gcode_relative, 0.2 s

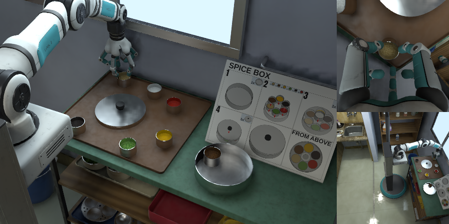R 768 112 77, 0 0 -100, 23 97 0, 56, tips 0 -47 147, 32 -11 147, 16 22 108, -20 28 147, -26 -8 108. Base. Camera -487 -673 1101, 69 31 -65, 41 -91 0

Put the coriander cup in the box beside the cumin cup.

G91 G1 X-0.1 Y-1.4 Z-0.2 A0.0 B0.0 C0.0 S56.8
